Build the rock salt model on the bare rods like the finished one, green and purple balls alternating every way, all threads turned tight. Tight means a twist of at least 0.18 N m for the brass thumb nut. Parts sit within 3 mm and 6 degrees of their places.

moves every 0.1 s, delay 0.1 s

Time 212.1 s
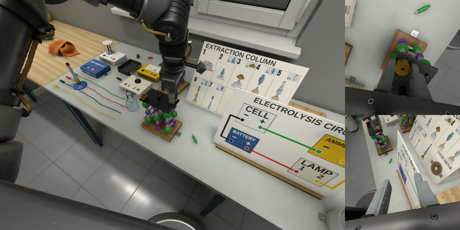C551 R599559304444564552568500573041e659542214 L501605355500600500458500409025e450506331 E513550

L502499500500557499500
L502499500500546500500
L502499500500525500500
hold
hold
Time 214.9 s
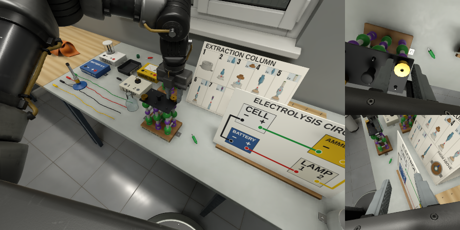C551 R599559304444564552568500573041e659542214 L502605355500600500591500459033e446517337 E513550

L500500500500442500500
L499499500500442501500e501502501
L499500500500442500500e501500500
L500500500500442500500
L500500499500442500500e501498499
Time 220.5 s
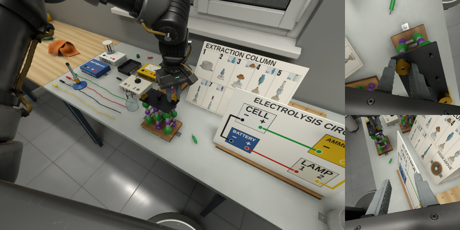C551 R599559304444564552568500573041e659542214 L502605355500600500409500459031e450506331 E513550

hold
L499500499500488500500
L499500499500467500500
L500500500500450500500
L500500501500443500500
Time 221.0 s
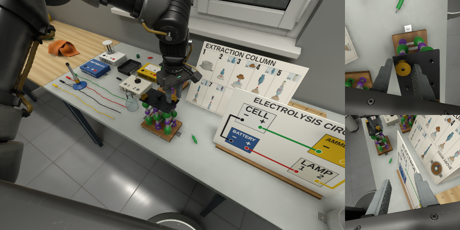C551 R599559304444564552568500573041e659542214 L502604355500600500431500427033e449508333 E513550

L500500500500443500500
L499500500500442500500
L500500500500443500500
L500500500501442500500
L500500500501442500500
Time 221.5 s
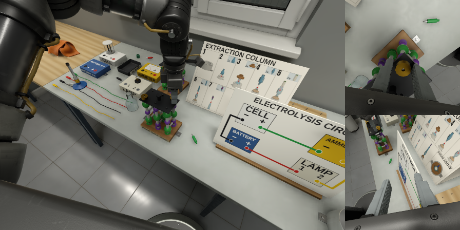C551 R599559304444564552568500573041e659542214 L502605355500600500514500401033e447513335 E513550

L500500500500442500500e497508504
L500500499500443500500e499504502
L500500500500442500500e500500500
L499500500500442500500
L499500500500442500500e500498499
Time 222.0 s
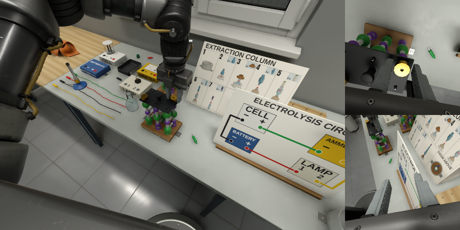C551 R599559304444564552568500573041e659542214 L502605355500600500595500469033e446517337 E513550

L500500500500443500500
L500499500500442500500e502496498
L500500499500442500500
L500500500500442500500e501499500
L500500500500442500500e501497499
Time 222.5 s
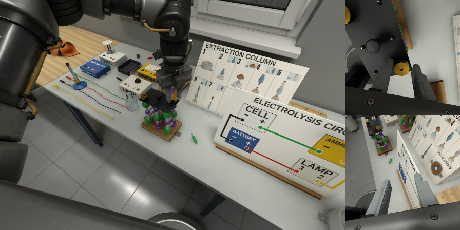C551 R599559304444564552568500573041e659542214 L502605355500600500583500556033e446516337 E513550

L499500500500442500500
L500500499500443500500e501498499
L500500500500443500500
L500499500500443500500e502498499
L500500500500442500500e500501500
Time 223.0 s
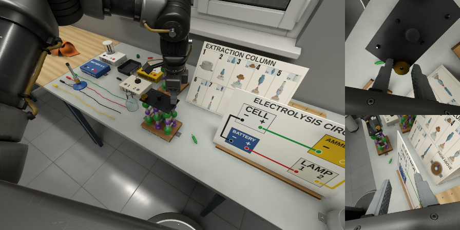C551 R599559304444564552568500573041e659542214 L502605355500600500498500600033e446516337 E513550

L500500500500442500500
L500500500500442500500e500500500
L499500500500454500500
L499499500500475500500
L500500499
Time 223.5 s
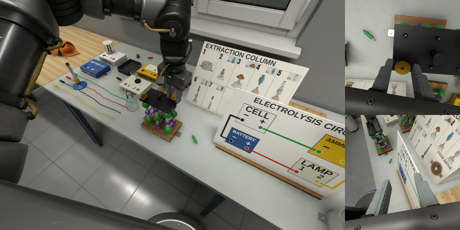C551 R599559304444564552568500573041e659542214 L502605355500600500419500559033e446517337 E513550

L500500500
L500500500500501500467
hold
hold
hold
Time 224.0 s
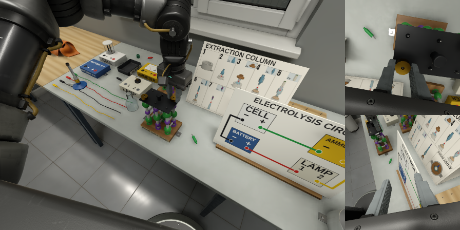C551 R599559304444564552568500573041e659542214 L502605355500600500419500559025e446517337 E513550

hold
hold
L500500500500511500500
L500500500500532500500e503493497
L500500500500548500500
L499500500500554500500e504488494
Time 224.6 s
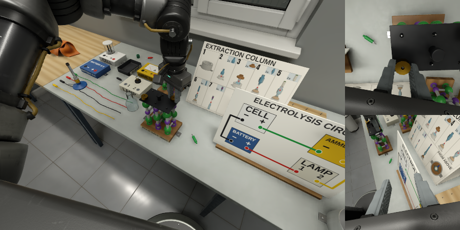C551 R599559304444564552568500573041e659542214 L502605355500600500446500584025e446515336 E513550

L499500500500556500500
L499500500500555500500
L499500501500555500500e506488494
L499500501500555500500
L499500501500555501500
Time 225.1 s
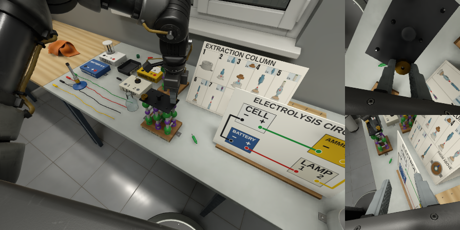C551 R599559304444564552568500573041e659542214 L502605355500600500539500592025e449509334 E513550

L499500502500555501500
L499500502500556500500
L499500502500555500500e502496497
L500500503501555500500e500501500
L500500503501556500500
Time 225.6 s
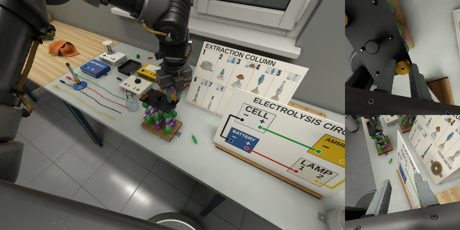C551 R599559304444564552568500573041e659542214 L502605355500600499598501521025e450506332 E513550

L500500503501556500500e499501501
L501500503501555500500
L501500503500555499500e499500500
L501500503500555499500e499500500
L502500503500555499500e499501501
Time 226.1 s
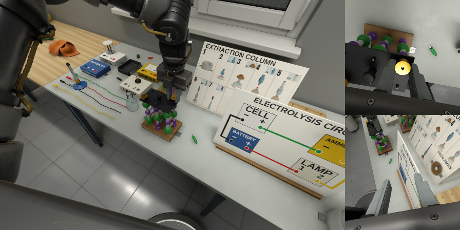C551 R599559304444564552568500573041e659542214 L502605355500600500579500439025e450506332 E513550

L502500502500555499500e499501501
L502500502500556499500
L502500502500556499500e499501501
L502499502500555499500
L502499501500556499500e498503502
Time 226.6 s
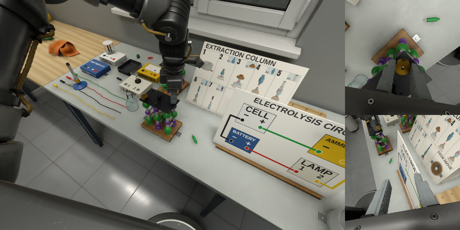C551 R599559304444564552568500573041e659542214 L501605355500600500495500400025e450506332 E513550

L501499501500556500500
L500500501500556500500e499503502
L500500502500544500500
L501500502500524499500
hold
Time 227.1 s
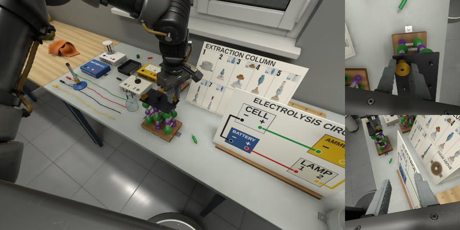C551 R599559304444564552568500573041e659542214 L502605355500600500420500440024e450507332 E513550

hold
hold
L501500502500515500500
L501500502501527500500
L501500502501523500500
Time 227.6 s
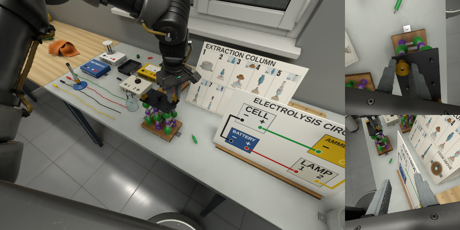C551 R599559304444564552568500573041e659542214 L502605355500600499413500450024e450506332 E513550

L501500501500511500500
hold
hold
hold
L501500501501501499510
L501500501501501499509
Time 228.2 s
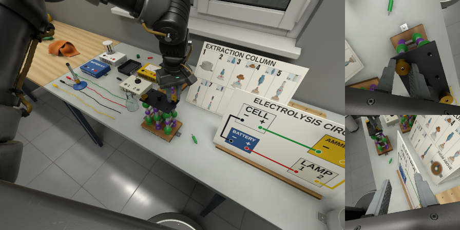C551 R599559304444564552568500573041e659542214 L502605355500600500407500463025e451505331 E513550

hold
hold
L500500499500489500500
L500499499500471500500
L500500500500457500500
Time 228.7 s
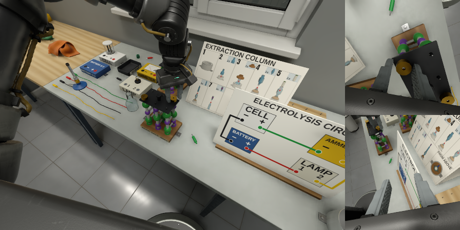C551 R599559304444564552568500573041e659542214 L502605355500600500411501455034e450506331 E513550

L500500501500451500500
L500500500500450500500
L499500499500449500500
L499500500500449500500
L499500500500450500500
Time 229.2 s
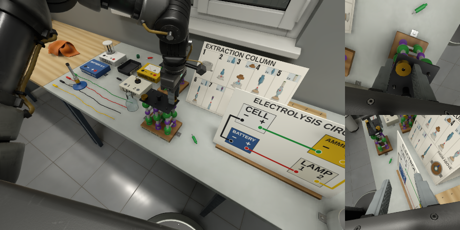C551 R599559304444564552568500573041e659542214 L502605355500600500467500406034e448510334 E513550

L500500500500451500500
L500500500500451500500
L500500500500451500500e498507503
L500500500500450500500
L500500499500460500500
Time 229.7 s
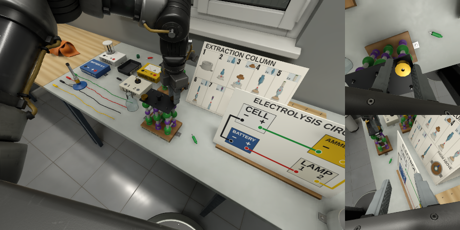C551 R599559304444564552568500573041e659542214 L502605355500600500551500414034e446515336 E513550

L500500500500479500500
hold
hold
L500500499500500500467
hold
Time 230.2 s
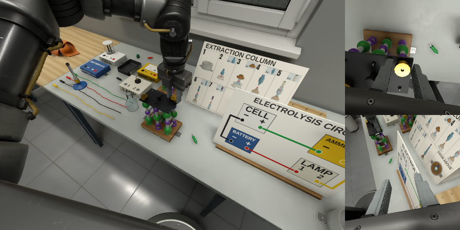C551 R599559304444564552568500573041e659542214 L502605355500600500578500437034e446517337 E513550

hold
hold
L500500500500511500500
L500500500500531500500
L500500500500546500500
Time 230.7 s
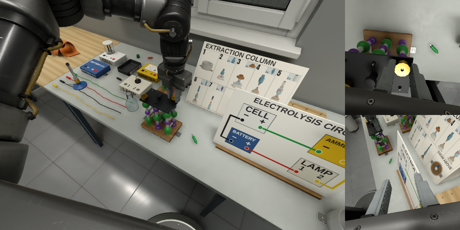C551 R599559304444564552568500573041e659542214 L502605355500600500571500430025e446516337 E513550

L499500500500552500500
L499500500500553500500e504488494
L499500500500554500500
L499499501500553500500
L499499501500553500500
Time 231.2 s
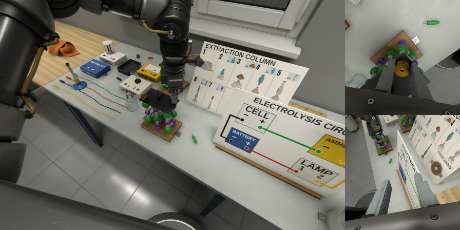C551 R599559304444564552568500573041e659542214 L502605355500600500490500400025e448511335 E513550

L499499502501553500500
L500500502501553500500
L500500501500542500500
L501500501500523500500
hold
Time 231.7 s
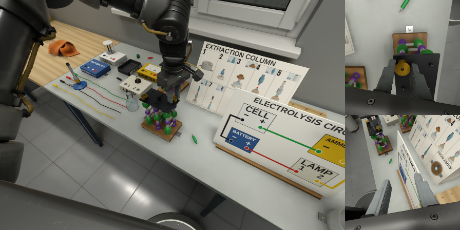C551 R599559304444564552568500573041e659542214 L502605355500600500423500436025e449508333 E513550

hold
hold
L500500501500514499500
L500500502500526499500
L501499502500522500500e504493496
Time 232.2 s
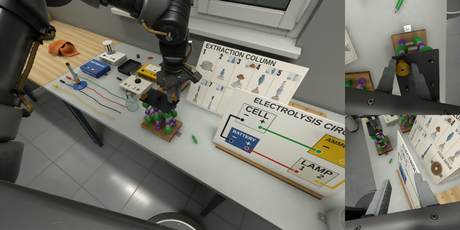C551 R599559304444564552568500573041e659542214 L502605355500600500416500446024e450507332 E513550

L501499501
hold
hold
hold
L501499500500501500510
hold
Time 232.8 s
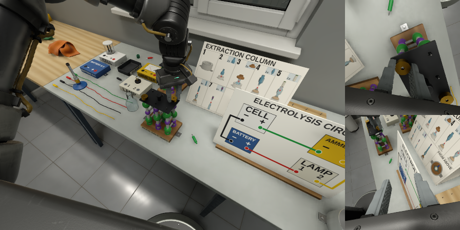C551 R599559304444564552568500573041e659542214 L502605355500600500407500463024e451506331 E513550

hold
hold
L500494500
L500482500
L495466500504500501521
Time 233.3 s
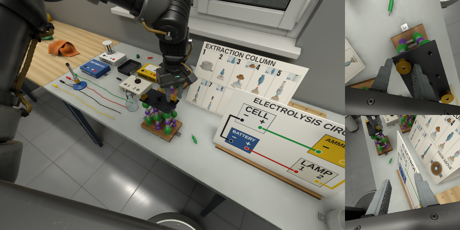C551 R599559304444564552568500573041e659542214 L502603355500600500407500464034e451505331 E513550

L485452501510501503500
L474445501516503505500
L463444502521504508500
L455450503523504508500
L450458504522504508500e468470469
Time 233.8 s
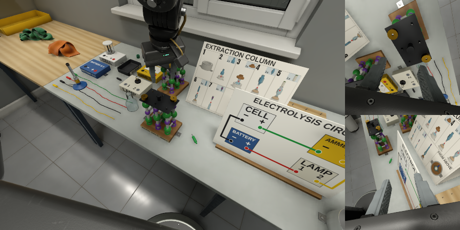C551 R599559304444564552568500573041e659542214 L488576356492596528405501469055e441484315 E513550

L451470504519504507500e465482478
L457488504514503505500
L470500503509501503500
hold
L498501500
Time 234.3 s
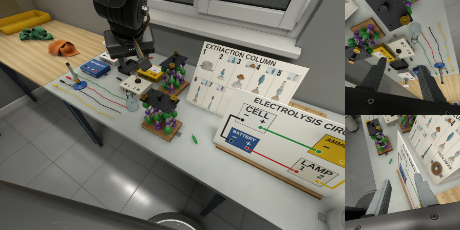C551 R599559304444564552568500573041e659542214 L471569358487586549404501473055e429479309 E513550

hold
hold
hold
hold
hold
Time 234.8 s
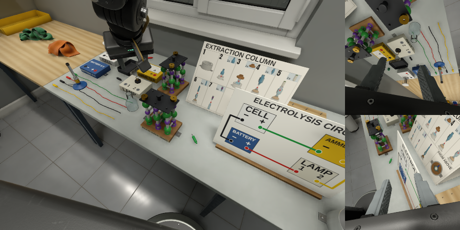C551 R599559304444564552568500573041e659542214 L470569358486586549404500472055e429479309 E513550

L500500500
hold
hold
hold
hold
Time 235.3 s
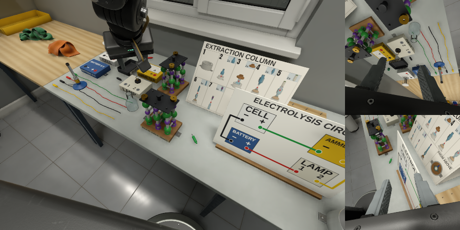C551 R599559304444564552568500573041e659542214 L470569358486586549404500472055e429479309 E513550

hold
hold
hold
hold
hold
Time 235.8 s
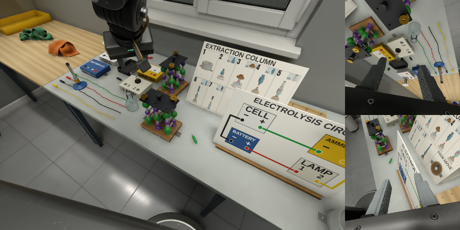C551 R599559304444564552568500573041e659542214 L470569358486586549404500472055e429479309 E513550

done
